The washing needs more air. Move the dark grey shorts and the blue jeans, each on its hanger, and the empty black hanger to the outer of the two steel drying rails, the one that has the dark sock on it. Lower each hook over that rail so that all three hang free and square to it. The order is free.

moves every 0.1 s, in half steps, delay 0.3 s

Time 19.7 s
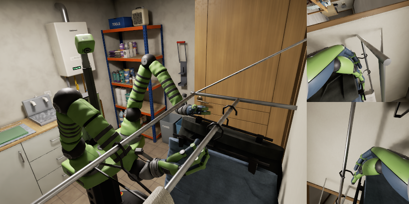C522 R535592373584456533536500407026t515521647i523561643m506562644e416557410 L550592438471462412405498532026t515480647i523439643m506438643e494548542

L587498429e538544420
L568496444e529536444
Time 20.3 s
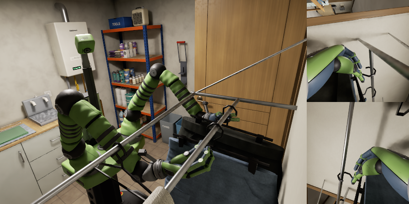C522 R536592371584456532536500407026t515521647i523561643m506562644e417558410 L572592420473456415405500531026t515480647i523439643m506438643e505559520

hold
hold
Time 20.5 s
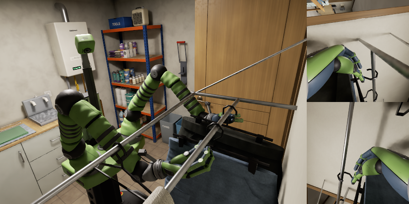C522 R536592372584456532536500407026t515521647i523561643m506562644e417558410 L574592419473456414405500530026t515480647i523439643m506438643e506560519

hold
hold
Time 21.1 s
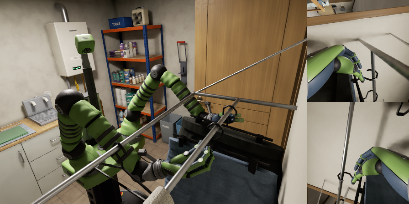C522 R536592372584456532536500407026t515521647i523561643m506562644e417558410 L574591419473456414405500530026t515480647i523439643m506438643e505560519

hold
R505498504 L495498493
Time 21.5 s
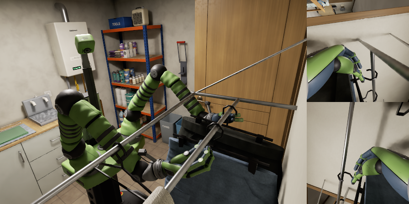C522 R536592372584456532536500407026t515521647i523561643m506562644e417558410 L574591419473456414405500530026t515480647i523439643m506438643e505560520

R530496514 L483498466
R534496515500498500500 L482498462
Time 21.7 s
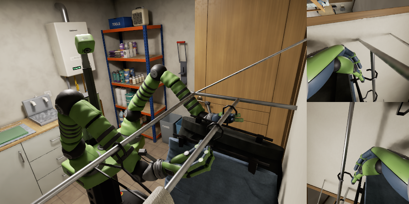C522 R537592372584456532536500407026t515521647i523561643m506562644e417558410 L573591418473456414405500530026t515480647i523439643m506438643e505560519

R534496515498498499500t500502500i501498501m500497500 L482498462t500499499i500502500m500502500
R528498512t500505500i501496501m500495500 L483498466t500496499i500504500m500505500
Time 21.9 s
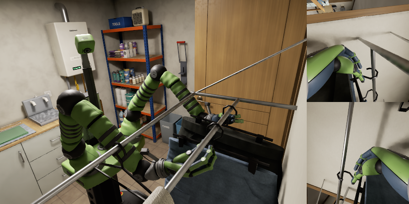C522 R539591373584457533537500407026t515521647i523561643m506562644e419558411 L572591415473456414405500530026t515480647i523439643m506438643e505560518

R521496509500498500500i500495500m500495500 L487498474i500504500
R509498507t500504500i500494500m500495500 L491498485t500495500i500504500m500505500
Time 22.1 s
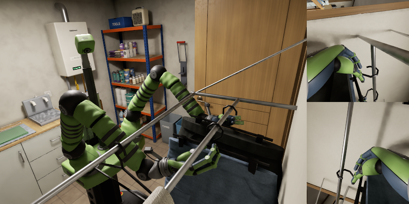C522 R543591374584457533537500407025t515521647i523561644m506561644e421559411 L570591411473456414405500530026t515480647i523440643m506439644e505561516

Rt500504500i500494500m500495500 L494500495t499495499i500504500m500505500
R500502503t500504500i500494500m500495500 Lt499500500i500504500m500505500
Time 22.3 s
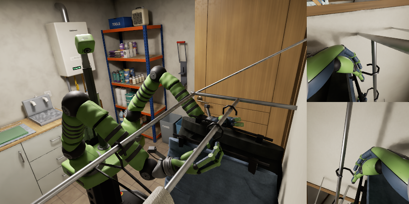C522 R545591375583457534538500407018t515524647i523558644m506557644e422560411 L570591409473456414405500530018t515475646i523443643m506443644e504561514

Ri500497500m500495500 L497502500i500504500m500505500
R499502502t499499500i499499499m500494500 Li500504500m500505500
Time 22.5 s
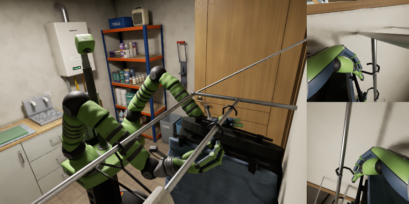C522 R545591376583456534538500408013t515526647i523554644m506555644e423560411 L569591408473456414405500530014t516473646i523445644m506445644e504561514

Rm500494499 Li500504500m500506499
R497502500m500494499 L497502500i500504500m500506499
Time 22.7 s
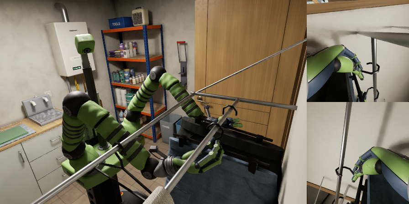C522 R546591376583456534538500407010t515527647i524552645m506552644e423560411 L569591408473456414405500530012t515474646i523448644m506447644e504561514

Rt500508500i499494498m500497498 Li501500500m500503499
Rt501517499i499489496m500496497 Lt500491500i499504498m500502499
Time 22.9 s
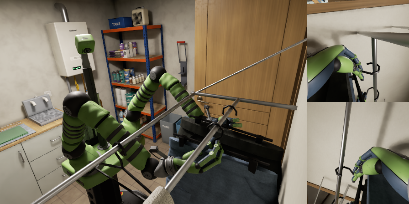C522 R546592376583456534538500407010t515526647i523552644m506550645e423560411 L569591408473456414405500530010t515475646i523450644m506450644e504562514

Rt501524498i498487494m500494495 Lt500482499i498509495m499504497
R497492500m500494496 L498494503t501476498i497513493m499506496
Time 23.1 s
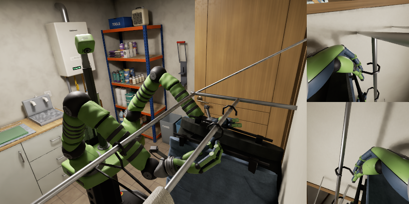C522 R546592376583456534538500408008t515526647i522551643m506548644e423560411 L569591408473456414405500530009t515475646i523450644m506451644e504562514

R497484500t500515499i498490496m499495498 L498486503e494496498
R499476502t500516499i498489496 L499480502t501478498i497514494m500507497
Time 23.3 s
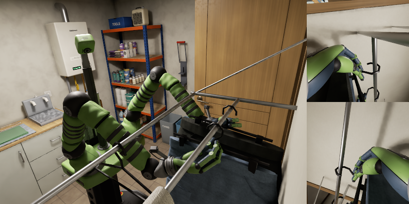C522 R546592376583457534538500408005t516529647i523549643m506548643e423560411 L569591408473456414405500530006t516473647i523451643m506452644e504562514

R498470503t501519499i498488495m499495498 L498474503t501485500i497511496m500504500
Rt501522498i498487494m500494497 L498476503t502483499i497512495
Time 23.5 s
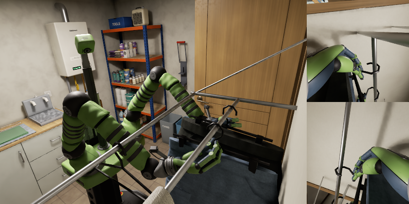C522 R546592375584457534538500407004t515529647i522549643m506547643e422560411 L569591408473456414405500530004t515471646i523451643m506453642e504561514

R498484503 Lt502481499i497514494m499504499
Lt502479498i497515493m499504498
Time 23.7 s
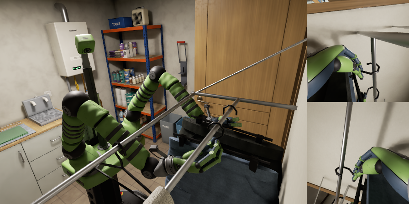C522 R546589375584457534538500407004t515529647i522549643m506547643e421559411 L569589408473456414405500530003t514471647i523451644m506454643e503560514

hold
Lt503479498
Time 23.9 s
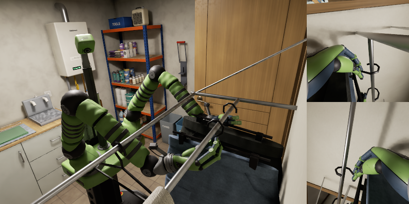C522 R545588376584457534538500407003t516529647i523549643m507547643e421559412 L569588408473456414405500530003t514470647i523451644m506454643e503560515

L499494502m500504498
R500490500 L500488500
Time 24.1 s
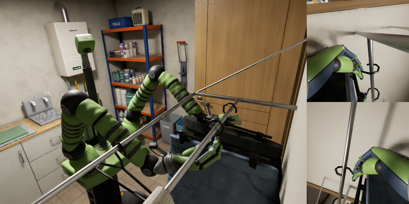C522 R546588375583457534538500407003t516530647i523549643m507547643e421559412 L569588408473456414405500530003t514470647i523451644m506454643e503560515

R505484497498500499500 L500482500
R511474493 L496474502
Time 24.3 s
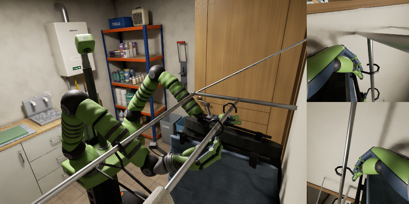C522 R546588375583457534538500407003t516530647i523549643m507547643e421559412 L569588408473456414405500530003t514470647i523451644m506454643e503560515

R513472490 L489468507
R516472487 L483468512
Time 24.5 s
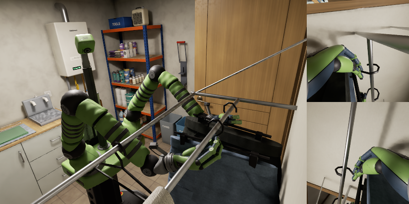C522 R546587375583457534538500407003t516530647i523549643m507547643e421559412 L569587408473456414405500530003t514470647i523451644m506455643e503560515

R520478485 L478474518
R524486483 L473482522
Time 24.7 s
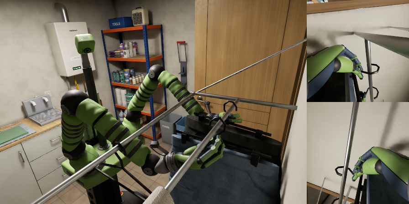C522 R548585374583457535538500408003t516530647i523549643m507547643e421559411 L569585408473456414405500530002t514470647i523451644m506455643e502559516

R525496482 L471488523t505479498i497516492m500503498
R525508479t500521498i497486493m499496498 L466494527
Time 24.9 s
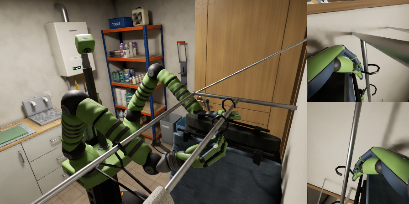C522 R549583373583457534538500408003t516530647i523549643m507546643e422559411 L567582409473456414405500530002t513470647i523451644m506454643e501557519

R522520482 L462504531
R517536488i497487494m499498499 L454516538e484486520
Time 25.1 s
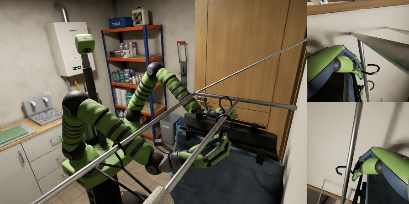C522 R552582371583457535538500408002t517530647i523549643m507546643e423560411 L565581411473456414405500530002t513470647i523451644m506454643e499556521

R507548498t498521498i497486493e533524493 L447528544501498498500
R492554507 L436538554
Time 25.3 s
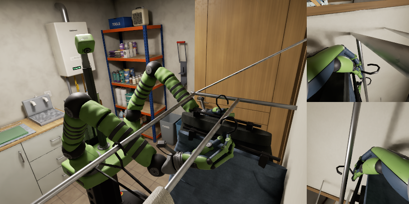C522 R554584369583457535538500408002t517529647i522549643m506545642e425562410 L562582413474456414404500530002t514469647i523451644m506454643e498554524

R480556515 L427548562498496499500
R470552525 L421552567t506480498m499503499
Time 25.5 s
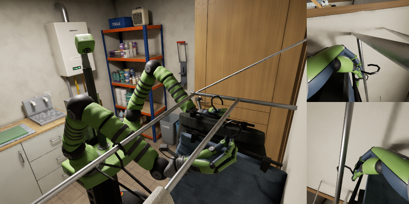C522 R555588369583457535538500408002t516530647i522549643m506545642e428564409 L557584417474456414404500529002t514469647i523451644m506454643e496553526

R461544533 L416554566500496500500
R450528540 L419548566
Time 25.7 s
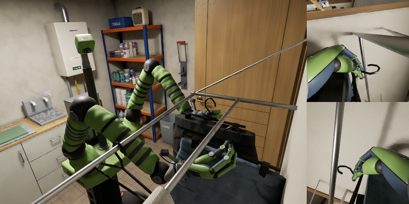C522 R553593370583457535538500408002t515530647i521549643m506546643e429565409 L551588422475457413404500528002t514469647i523451644m506454643e495551529

R443510546 L422540563500498500500e488492516
R439488551 L430522559498498499500m500501499
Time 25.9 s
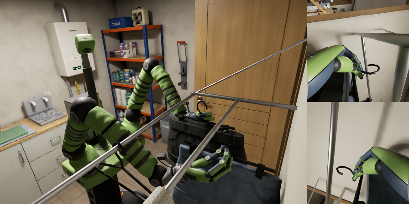C522 R551598372583457534538500407002t514530647i521548643m506547643e429565408 L544594428476456413404500526002t514469647i523451644m506455643e494550531

R436470554 L435506553498498499500
R431452558e432452530 L441484548
